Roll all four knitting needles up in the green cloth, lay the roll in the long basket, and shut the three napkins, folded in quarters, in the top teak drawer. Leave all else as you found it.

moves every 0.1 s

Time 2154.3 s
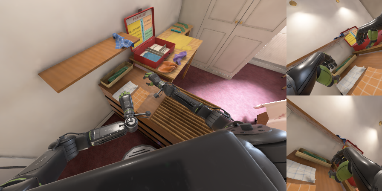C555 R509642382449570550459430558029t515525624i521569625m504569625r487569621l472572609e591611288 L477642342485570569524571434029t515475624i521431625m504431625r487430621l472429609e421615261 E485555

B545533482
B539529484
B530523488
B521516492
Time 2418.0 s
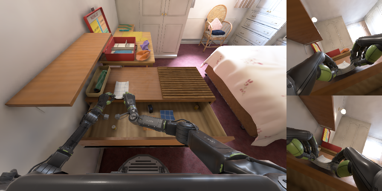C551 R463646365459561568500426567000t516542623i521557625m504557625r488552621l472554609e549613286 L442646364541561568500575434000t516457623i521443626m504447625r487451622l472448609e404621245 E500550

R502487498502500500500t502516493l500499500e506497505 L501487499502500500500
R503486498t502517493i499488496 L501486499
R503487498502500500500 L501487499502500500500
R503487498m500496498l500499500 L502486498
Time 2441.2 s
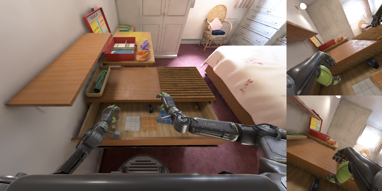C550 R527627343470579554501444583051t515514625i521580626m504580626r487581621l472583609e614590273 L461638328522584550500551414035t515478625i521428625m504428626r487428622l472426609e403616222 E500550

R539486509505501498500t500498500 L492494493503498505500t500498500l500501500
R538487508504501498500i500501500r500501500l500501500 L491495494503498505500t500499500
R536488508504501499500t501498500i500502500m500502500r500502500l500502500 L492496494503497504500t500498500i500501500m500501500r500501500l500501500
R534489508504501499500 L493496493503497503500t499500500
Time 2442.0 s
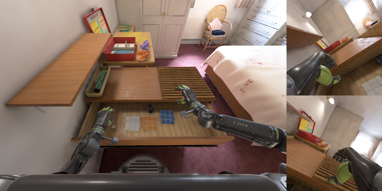C550 R558617350474573563501435576059t515510625i521584626m504584626r487585621l472586609e628574258 L453635323509581558499558419030t515476625i521431625m504430626r487430622l472428609e406615212 E500550

R515494504502500500500 L496498498501499501500
R508496502
hold
hold
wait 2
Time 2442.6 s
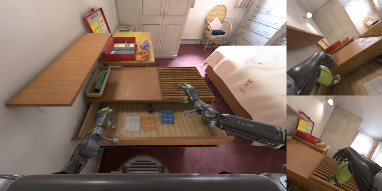C550 R561616350474572564501434575060t515509625i521584626m504585626r487585621l472587609e629572256 L453634322508581559499559419030t515476625i521431625m504431626r487430622l473428609e406615211 E500550

hold
R498500501 L499500501
R498500502
hold
hold
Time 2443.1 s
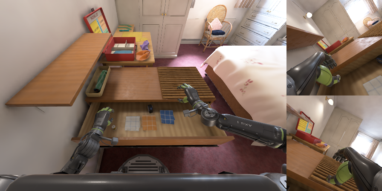C550 R560616351474572564501434575060t515509625i521584626m504585626r487585621l472587609e629573257 L453634322508581559499559419030t515476625i521431625m504431626r487430622l473428609e406615211 E500550

hold
L498501495501500501500t500496499i500501500m500501500r500502500l500502500
L496503490502500501500t500491498i500504499m500503499r500503500l500503500e502496486
Re500497502 L496503487502499500500t500495499i500502499m500502499e505494481
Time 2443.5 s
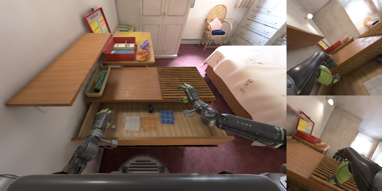C550 R560616351474572564501434575060t515509625i521584626m504585626r487585621l472587609e629572256 L452635320507580560499560420025t515472624i521432625m504432625r487432622l473430609e407614208 E500550

L495502486502499500500t501490498i500505499m500503499r500503500l500503500e509494478
L494503484503499501500t500500501i500500501m500501500e513493474
L493504483503499501500t501491497i500505499m500503499r500503500l500503500e516492472
L493504482503499501500t499502501i500499501m500500501
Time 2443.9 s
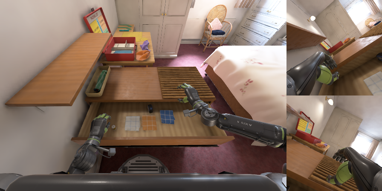C550 R560616351474572564501434575060t515509625i521584626m504585626r487585621l472587609e629572257 L449636313505577563499563423012t516464622i521437624m504435624r487436622l473433609e412610197 E500550

L493504481503500501500t500493498i500504499m500502500r500503500l500503500
L493504480504500500500t499505502i500501501m500503501
L493504480504499500500t500498500i500502500m500501500r500502500l500503500
L493506480503499501500t501487496i500508498m500504499
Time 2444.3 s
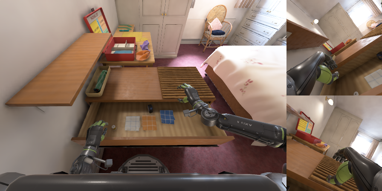C550 R560616351474572564501434575060t515509625i521584626m504585626r487585621l472587609e629572257 L446638304504574568499568426011t515463623i521439625m504437625r487438622l473436609e427606183 E500550

L493506480503499501500t500499500i500501500m500501500r500503500l500503500
L493506481503499501500t501493497i500505498m500504499r500502500
L494506481504499501500t499507504i500500502m500503501r500503500l500503500e553490493
L494506483504499500500t499506502i500499501m500501500e538491496
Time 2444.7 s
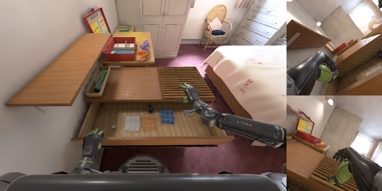C550 R560616351474572564501434575060t515509625i521584626m504585626r487585621l472587609e629572257 L443640296502570572499572430003t515460623i521443625m504441625r487441622l473440609e452601176 E500550

L494506484504499500500t500499500i500501500m500501500r500503500l500502500e525492497
L494507485504500501500t500500501i500502500m500503500e516493498
L495506488503500501500t501491498i500505499m500502500l500501500e507494498
L497504494t502481492i499511496m500505498e492496495
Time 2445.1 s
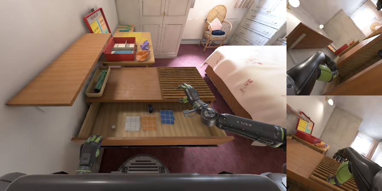C550 R560616351474572564501434575060t515509625i521584626m504585626r487585621l472587609e629572257 L441643290501566575499575434000t515459624i521445625m504443625r487444622l473441609e460598175 E500550

Lt500498499i500501500m500501500e478497493
Lt500507502i500498501m500500501e474497493
Li500499501e475496495
Lt500505502e477497496
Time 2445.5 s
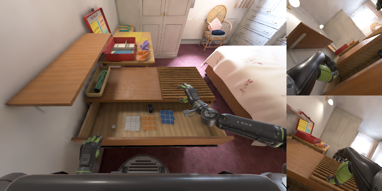C550 R560616351474572564501434575060t515509625i521584626m504585626r487585621l472587609e629572257 L441643289501566575499575434002t515461624i521444626m504444625r487444622l473441609e450597173 E500550

Le479497497
Le479498498
Le480497499
Le480498500
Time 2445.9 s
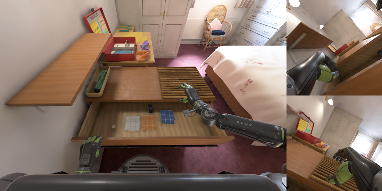C550 R560616351474572564501434575060t515509625i521584626m504585626r487585621l472587609e629572257 L441643289501566575499575434003t515462625i521444626m504444625r487444622l473441609e440596172 E500550

Le480498501
Le480498501
L499499501e480497502
Le479497503
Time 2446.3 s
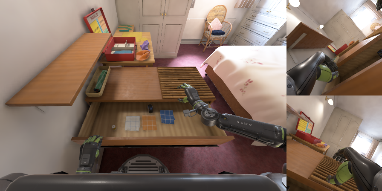C550 R560615351474572564501434575060t515509625i521584626m504585626r487585621l472587609e629572257 L441643289501566575499575434003t515462625i521444626m504444625r487444622l473442609e432595172 E500550

L499501499501499500500t500494500i500506500m500505500r500505500l500505500e482498503
L498505496502499500500
L498508494503500500500t500497500i500504499m500502500l500504500
L499509494504500500500t501490497i500507498m500502499l500502500
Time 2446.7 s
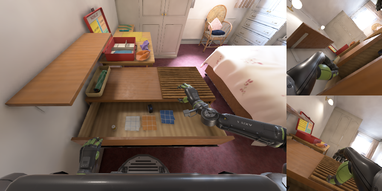C550 R560615351474572564501434575060t515509625i521584626m504585626r487585621l472587609e629572257 L441645287501564577499577436000t515459625i521449626m504448625r487449622l473446609e426594173 E500550

L499510495504500500500t501489496m500502499
L500512495503500500500t501495498i500502499m500501500
L500513495503500500500
L499514496503500500500t501496499
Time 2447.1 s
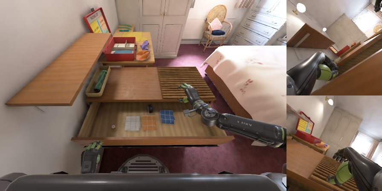C550 R560615351474572564501434575060t515509625i521584626m504585626r487585621l472587609e629572257 L441650285501559581499581441000t514458624i521448626m504449625r487449622l473447609e425596175 E500550

L499515497503500500500t501495499i499504499
L500516497503500500500
L500515498503500500500t501496499
L499514499503500500500t501497499i500503499
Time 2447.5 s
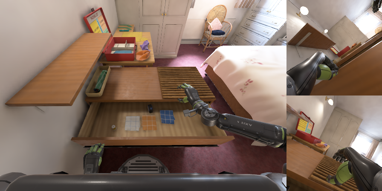C550 R560615351474572564501434575060t515509625i521584626m504585626r487585621l472587609e629572257 L441657283501555584499584445000t514458625i521448626m504449625r487449622l473447609e425599178 E500550

L499513500502500500500
L500513502502500500500
L501513503
L501513504501500499500
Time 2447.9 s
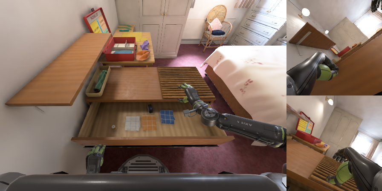C550 R560615351474572564501434575060t515509625i521584626m504585626r487585621l472587609e629572257 L441662284501553585499585447000t514458625i521449626m504449625r487449622l473447609e425604182 E500550

L501513504502500499500
L501512504502500500500
L501510504
L501508504501500500500
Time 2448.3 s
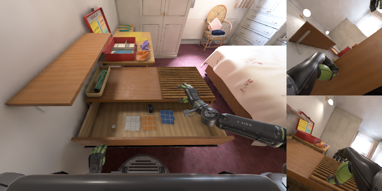C550 R560615351474572564501434575060t515509625i521584626m504585626r487585621l472587609e629572257 L442667285501550586500586450000t514458625i521449626m504449625r487449622l473447609e426608186 E500550

L501506502
hold
Li500501500
Lt500497499
hold
L499500501t500497499i500502499
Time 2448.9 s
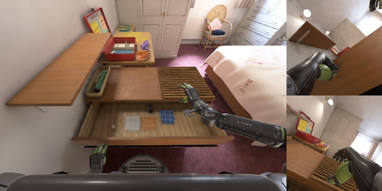C550 R560615351474572564501434575060t515509625i521584626m504585626r487585621l472587609e629572257 L442668286501550587500587450000t514458625i521448626m504449625r487449622l473447609e427609187 E500550

hold
L499500502t501496499
L499500504t501496499i499503499
L500499505
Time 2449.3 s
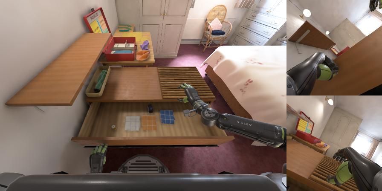C550 R560615351474572564501434575060t515509625i521584626m504585626r487585621l472587609e629572257 L442668286501550587500587450000t514457624i522448626m504449625r487449622l473447609e427610187 E500550

L500499505
L499500506i500503499
L499500507
L500500507
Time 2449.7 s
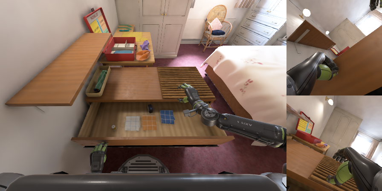C550 R560615351474572564501434575060t515509625i521584626m504585626r487585621l472587609e629572257 L442668289501550587500587450000t514457625i522448626m504449625r487449622l473447609e427611188 E500550

L500500507
L500500506t501496498
L499500508
L499500510t501495498
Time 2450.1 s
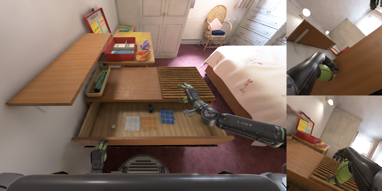C550 R560615351474572564501433575060t515509625i521584626m504585626r487585621l472587609e629572258 L442668290501550587500587450000t514459624i521451625m504450625r487449622l473447609e427611189 E500550

L499500512
L499501514t501494498
L499501515
L499501515t501494498i501497501
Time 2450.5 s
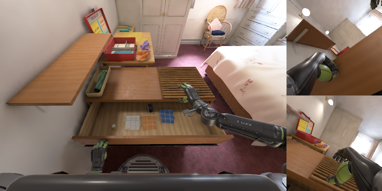C550 R560615351474572564501434575060t515509625i521584626m504585626r487585621l472587609e629572258 L442668293501550587500587450000t513460624i521453624m504451624r487449622l473447609e427612191 E500550

L499501515
L499501515
L499501515t501495498m500498501
L499501516
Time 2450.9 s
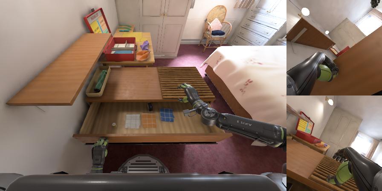C550 R560615351474572564501434575060t515509625i521584626m504585626r487585621l472587609e629572258 L442668296501550587500587450000t513460624i521453624m504451624r487449622l473447609e427613192 E500550

L499501517
L499501518i501496501
L499501518
L500501519
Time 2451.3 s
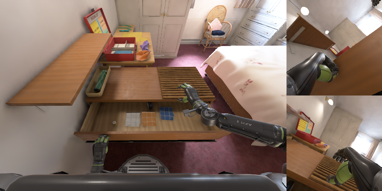C550 R560615351474572564501434575060t515509625i521584626m504585626r487585621l472587609e629572258 L442668300501550587499587451000t513460624i522453624m504452624r487449622l473447609e427615195 E500550

L500501520
L500501520
L500501521t500495498
L500501521i501496502
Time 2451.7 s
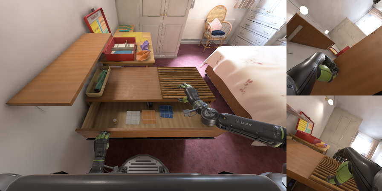C550 R560615351474572564501434575060t515509625i521584626m504585626r487585621l472587609e629572258 L442668306501549587499587451000t513460624i522453624m504452624r487449622l473447609e428617198 E500550

L500501521
L500501521t500496498
L500501521
L500501521
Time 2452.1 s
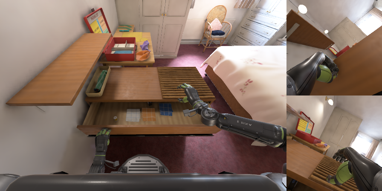C550 R560615351474572564501434575060t515509625i521584626m504585626r487585621l472587609e629572258 L442668312501549587499587451000t513461623i522453624m504452623r487449622l473447609e428620202 E500550

L500501521i501495502
L500501520
L500501519i501494502
L500501519
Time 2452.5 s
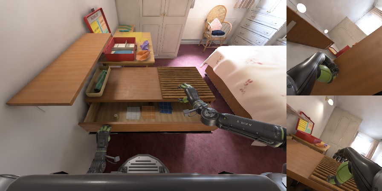C550 R560615351474572564501434575060t515509625i521584626m504585626r487585621l472587609e629572258 L442668317501549587499587451000t513461623i522453624m504452623r487449622l473447609e429621205 E500550

L500501519
L500501518
L500501516
L500501515
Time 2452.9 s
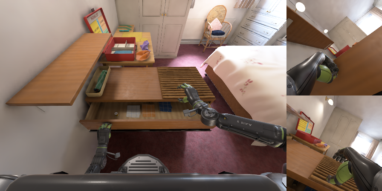C550 R560615351474572564501434575060t515509625i521584626m504585626r487585621l472587609e629572258 L442668321501549587499587451000t513461623i522453624m504452623r487449622l473447609e429623209 E500550

L500501514
L500501514
L500501513
L500501512t500496499i502494502
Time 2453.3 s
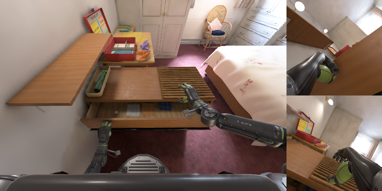C550 R560615351474572564501434575060t515509625i521584626m504585626r487585621l472587609e629572258 L442668324501549587499587451000t513461623i522453624m504452623r487449622l473447609e429624211 E500550

L500501510
hold
hold
L500501509
L500501511
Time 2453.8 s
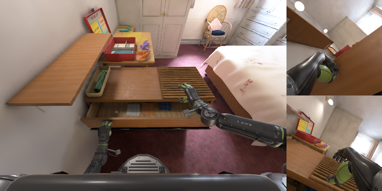C550 R560615351474572564501434575060t515509625i521584626m504585626r487585621l472587609e629572258 L442668325501549587499587451000t513461623i522453623m504453623r487449622l473447609e429624212 E500550

L500501512
L500501513
L500501513
L500501514
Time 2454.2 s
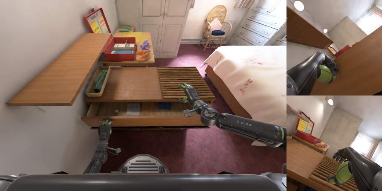C550 R560615351474572564501434575060t515509625i521584626m504585626r487585621l472587609e629572258 L442668328501549587499587451000t513461623i522453623m504453623r487449622l473447609e430625213 E500550

L500501515
L500501515
L500501516
L500501517
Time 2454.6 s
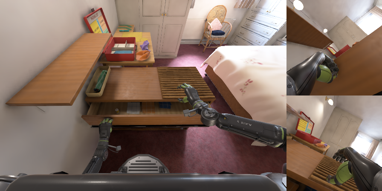C550 R560615351474572564501434575060t515509625i521584626m504585626r487585621l472587609e629572258 L442668331501549587499587451000t513461623i522453623m504453623r487449622l473447609e430626216 E500550

L500501518
L501501518
L501500518
L500500518
